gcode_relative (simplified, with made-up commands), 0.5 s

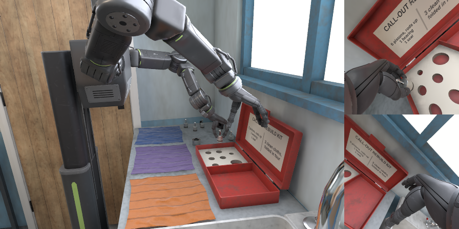R 485 -298 284, 0 0 -100, 100 0 0, 81, tips 13 -10 103, 18 89 104, 3 90 105, -11 90 102, -24 88 86. L 520 64 101, 0 0 -100, -100 0 0, 20, tips 13 -22 104, 20 -54 105, 5 -54 106, -8 -36 47, -18 -35 43. Base. Camera 218 -917 514, 8 96 -28, 99 -10 -5

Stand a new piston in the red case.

T1 G91 G1 X-0.1 Y-0.3 Z0.0
T2 G91 G1 X-38.6 Y-84.2 Z-0.1 A-0.5 B-0.4 C0.1 S4.6
